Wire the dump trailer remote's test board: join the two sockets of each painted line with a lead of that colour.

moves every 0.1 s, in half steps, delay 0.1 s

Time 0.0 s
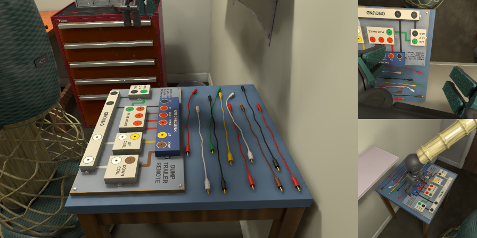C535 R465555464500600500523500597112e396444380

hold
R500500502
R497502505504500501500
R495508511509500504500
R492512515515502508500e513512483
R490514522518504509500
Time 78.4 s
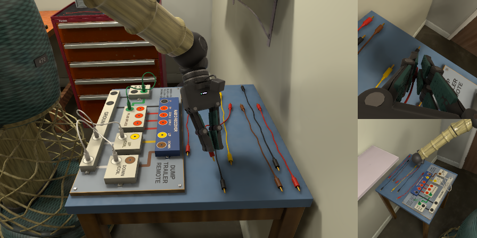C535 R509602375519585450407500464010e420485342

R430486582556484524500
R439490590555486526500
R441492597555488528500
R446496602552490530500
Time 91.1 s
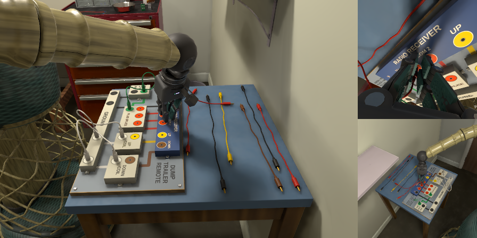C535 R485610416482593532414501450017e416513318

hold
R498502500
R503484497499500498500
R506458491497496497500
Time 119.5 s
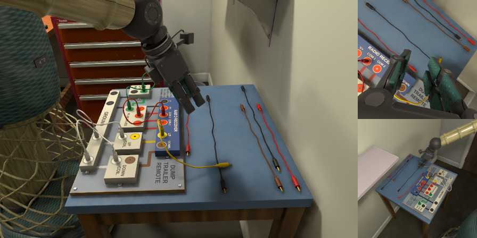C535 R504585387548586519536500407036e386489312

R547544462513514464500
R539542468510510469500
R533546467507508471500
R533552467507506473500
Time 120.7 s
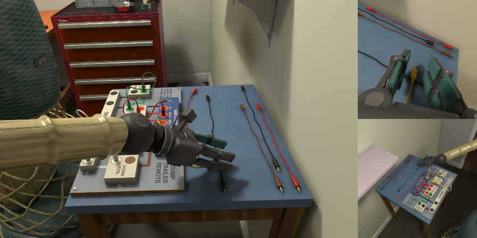C535 R519613372583550524528500404036e382536292

hold
hold
R501502502500502500489
R501506502
R501510502500502498500
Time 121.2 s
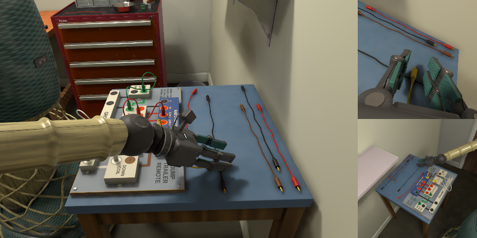C535 R519613372584550523527500404025e382537292

R504510501500504498500
R502512500
R501510502
R500510502
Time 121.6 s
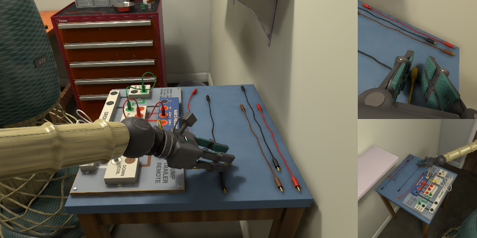C535 R520616372584549522525500403025e383540292

R500512502
R500500502
R500498500
hold
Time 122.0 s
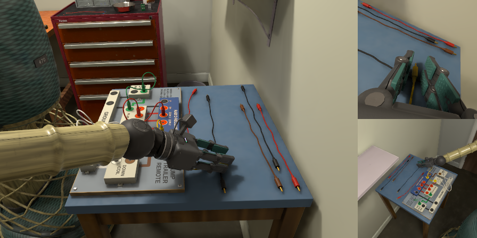C535 R520616372584549522525500403025e383541292

hold
hold
hold
hold
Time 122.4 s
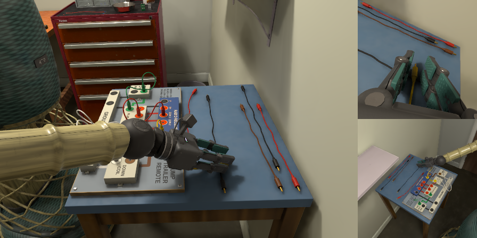C535 R520616372584549522525500403025e383541292

hold
R498498501
hold
R498500501
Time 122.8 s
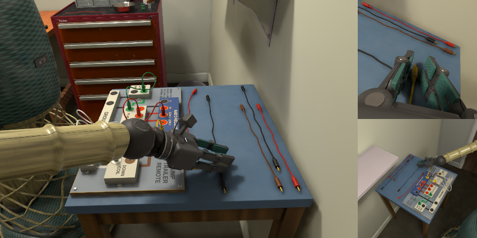C535 R519616372584549522525500403025e383540292

R500500500500500500475
R500500500
hold
hold
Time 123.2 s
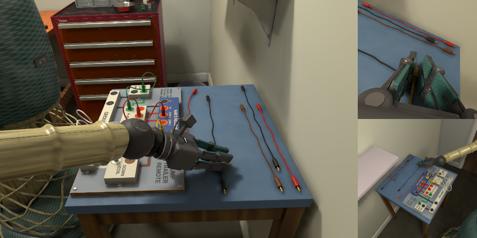C535 R519616372584549522525500403010e383541292

hold
hold
R493486504499504506500
R486472507497510514500
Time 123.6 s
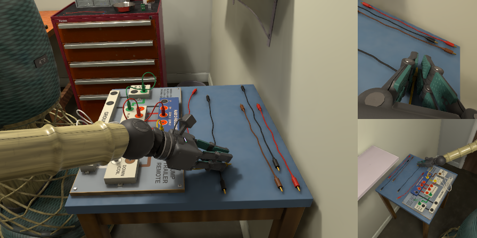C535 R519615372584550521524500403010e383539292

R473454510495512521500e501426513
R457448514493514527500e496418516
R440448516494514533500e493402521
R434452519493512535500e493396527
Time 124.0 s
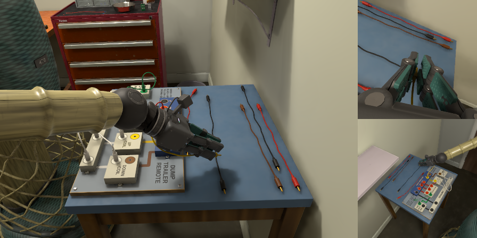C535 R510606374575565511515500401010e382522295

R426454523495508538500
R422456524495506538500
R422456524494506540500
R421458526496504542500
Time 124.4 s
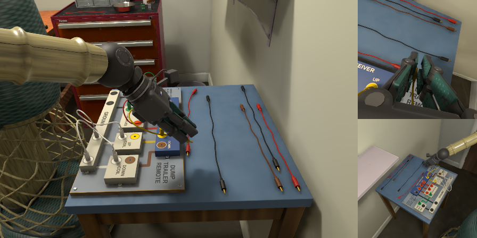C535 R493596379555583505509500400010e379503301

R422460532495504546500e499426537
R421462534496504550500e510432542
R429468538495502554500
R438478542496502559500
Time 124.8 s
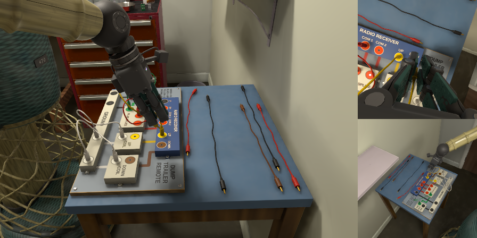C535 R477589386523597501507500400010e381489309

R450504545496502565500
R464532545496504565500
R479558534497506555500
R491568520499506539500
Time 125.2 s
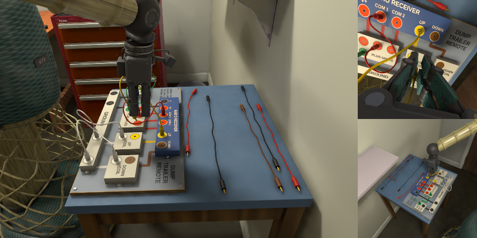C535 R469594394479598499504500400010e400488321

R496556509500506525500
R497538503501504513500
R499520504499502504500
hold
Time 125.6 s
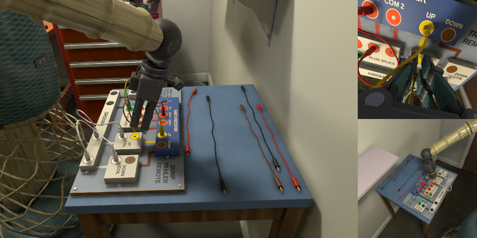C535 R468604396467595500501500400010e408492324

R500500500500500500500
hold
hold
R500498502
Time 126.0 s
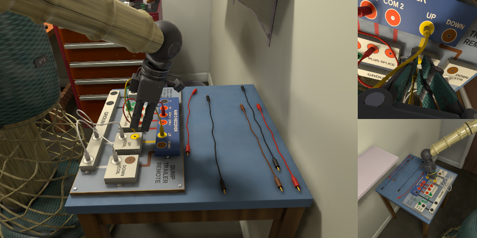C535 R468604396467595500501500400010e408493324

hold
R500502502
R500508500
R500512500
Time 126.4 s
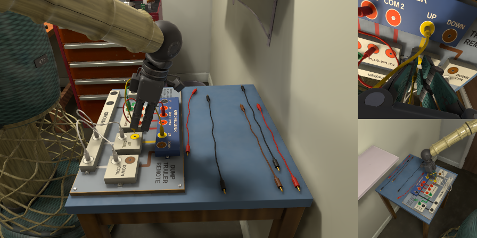C535 R468604396467595500501500400010e409493324

R500512500
R500510500
R500510502
R500512502
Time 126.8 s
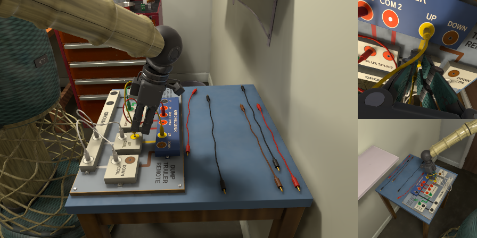C535 R468607396467595500501500400010e410494324

R500512502
R500516502
R500516502
R500514502
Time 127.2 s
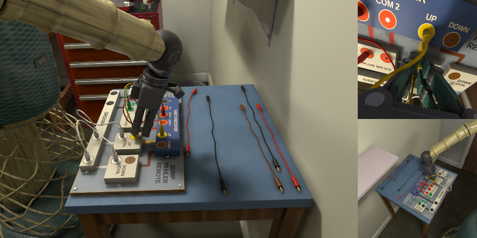C535 R468609395467594499501500400010e411495325

R500516502
R500518502
R500518502
R500522502
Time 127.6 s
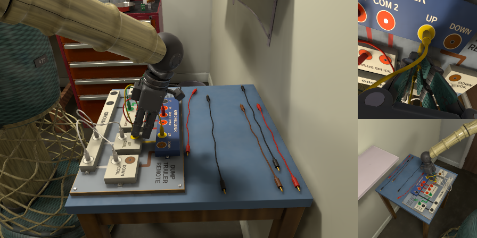C535 R468610396466594499501499400010e412495325

R500500500500500498500
R500500502
hold
hold
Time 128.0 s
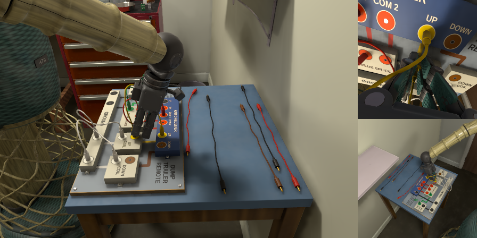C535 R468610396467594499501499400010e411495325

hold
hold
R500504502502502500500
R501510502501502504500
R501514502501500502500
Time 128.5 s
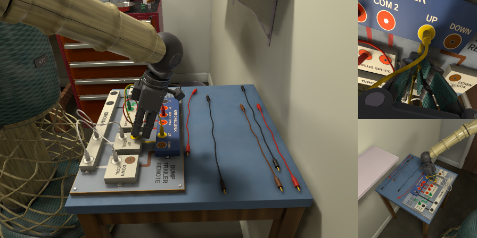C535 R468610396466594499501499400010e412495325

R498514501502500492500
R496514501504500484500
R498518500508502494500
R500522500506502501500
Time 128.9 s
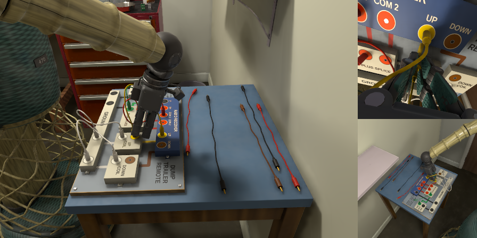C535 R468610396469595500501500400010e411496324

R501522504496500501500
R499520506491500496500
R499518504497500495500
R498518500507502496500
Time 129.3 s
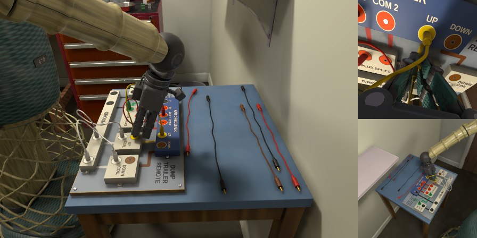C535 R468610396465594496501496400010e413495327

R498518500
hold
hold
hold
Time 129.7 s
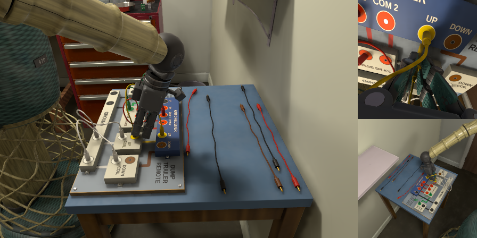C535 R468610396465594499501499400010e412495325

hold
R500500500500500498500
R500500502501500496510
hold
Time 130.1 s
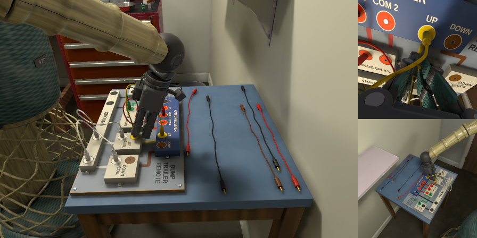C535 R468610396466594499501499400010e412495325

hold
hold
R500498500500502498500
R504480499501502496500
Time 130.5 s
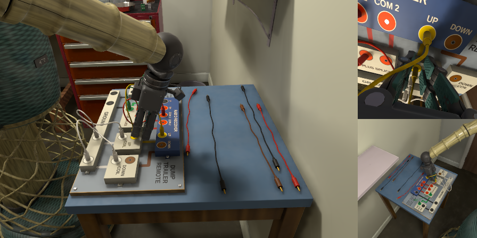C535 R468610396467594499501500400020e411495325

R511456499501502494500
R514428495499510485500
R515408489498518475500
R515404481497524464500
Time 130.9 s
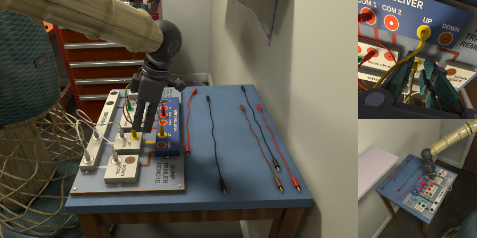C535 R471599395475597501495500400020e401487322

R517416471494530457500
R521440464491534454500
R529462460489534454516
R535482457486534455500e455464505
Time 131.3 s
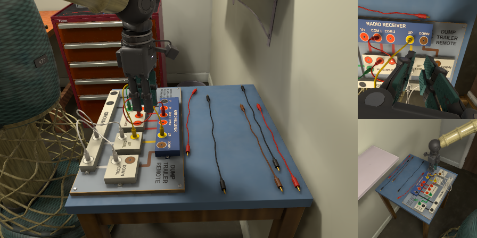C535 R475583388507600498472500404020e383477320

R540498454483536459500e479466519
R542512457482536463500
R541520459480534466500
R543524461479534470500
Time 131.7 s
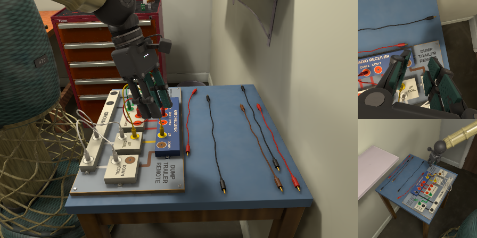C535 R483583378533592481448501415036e383470326

R544530464478536474500
R548536465475538475500
R552538465473540477500
R556540466472544479500
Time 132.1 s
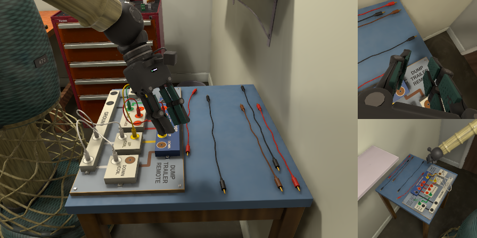C535 R493589370541580456427500432036e399467340

R559542469470546478500
R561548470467548482500
R560550474465550485500
R561552480464550489500
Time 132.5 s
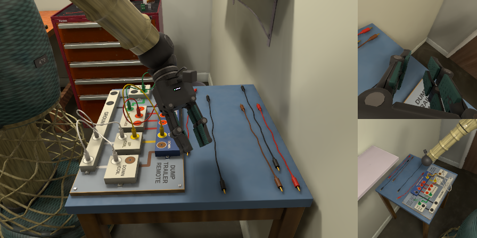C535 R506598362531562428408500461036e425476360

R557556485463548491500
R548554491467540494500
R536546497472532497500
R520534501480522499500
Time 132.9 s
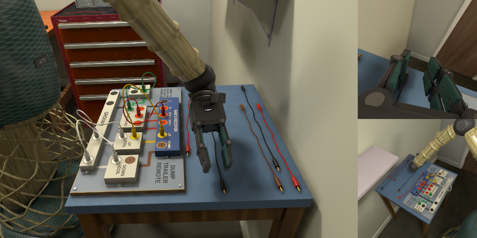C535 R517609359507540409400500493036e446495378

R511524505487512501500
R505512503494506500500
hold
hold
